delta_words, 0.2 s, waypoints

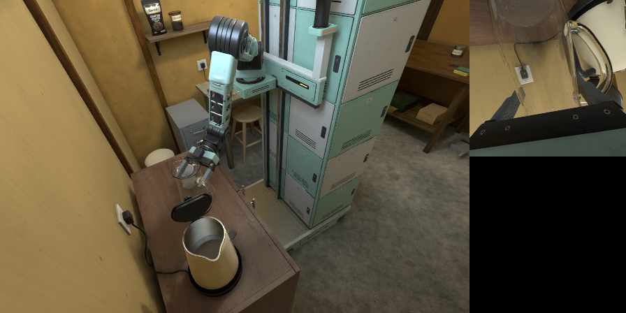R -224 586 549, -49 33 -81, 85 -5 -53, 102. Camera 777, -7 66 74, 99 10 0

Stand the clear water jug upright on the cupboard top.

R left 9 down 25 away 3 close 10
